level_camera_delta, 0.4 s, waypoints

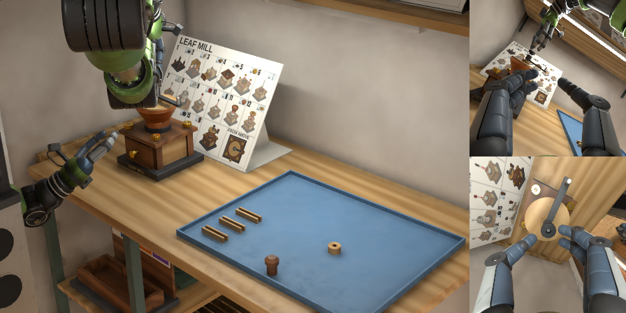R -223 616 1785, -1 100 -3, -26 -4 -97, 33, tips 0 -26 146, 12 24 146, -12 24 147. L -317 702 1563, 56 -36 74, 60 -45 -67, 30, tips 0 24 145, 12 -23 146, -12 -23 146. Base. Camera 880, -1 44 90, 100 3 0

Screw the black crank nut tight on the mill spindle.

R501522499500502500499t500500500i500499500m500500500 L500500500500500500499t500500500i500500500m500500500 B500500500
